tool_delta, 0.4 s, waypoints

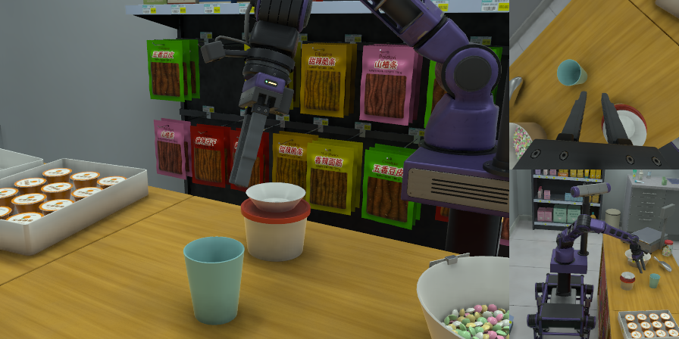R -21 213 673, -25 91 -32, -25 26 93, 28. Camera 361, 0 29 96, 100 0 0

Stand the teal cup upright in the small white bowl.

R528458539489501483500
